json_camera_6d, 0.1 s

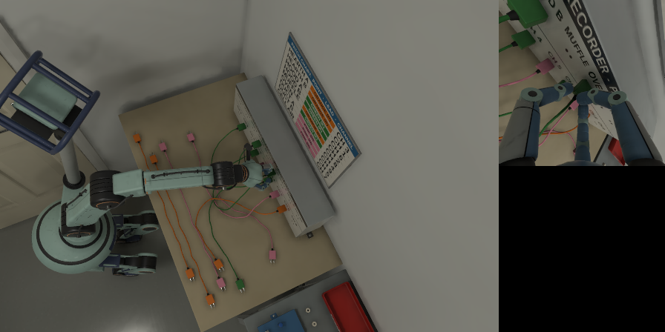R 65 25 1404, 59 -1 81, 71 49 -51, 18, tips 0 -24 145, 0 0 134, -21 15 145. Base. Camera 1478, 8 -35 -93
{"arm": {"position": [0.065, 0.025, 1.404], "rotation": [0.392, -0.872, -0.291, 0.707, 0.489, -0.512], "gripper": 0.018, "thumb": [0.000, -0.024, 0.145], "index": [0.000, 0.000, 0.134], "middle": [-0.021, 0.015, 0.145]}, "base": [0.000, 0.000, 0.000]}

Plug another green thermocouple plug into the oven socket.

{"arm": {"position": [0.049, 0.033, 1.378], "rotation": [0.429, -0.854, -0.295, 0.672, 0.520, -0.526], "gripper": 0.039, "thumb": [0.000, -0.029, 0.146], "index": [0.021, 0.013, 0.145], "middle": [-0.024, 0.015, 0.146]}, "base": [0.000, 0.000, 0.000]}
